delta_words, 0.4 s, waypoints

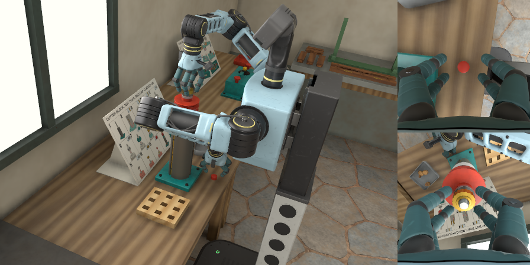R 23 554 1166, 0 100 0, -66 0 -75, 35, tips 19 -26 131, 19 26 131, -19 26 131, -19 -26 131. L 167 901 1171, 12 91 40, 96 0 -28, 52, tips 19 35 131, 19 -34 131, -19 -34 131, -19 33 131. Base. Camera 954, 6 53 85, 99 -11 0

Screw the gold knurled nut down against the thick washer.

R right 0 ccw 58 open 1t500500500i500500500m500500500r500499500 L right 0 tipnear 1 ccw 1 open 1t500500500i500500500m500500500r500500500 B500500500
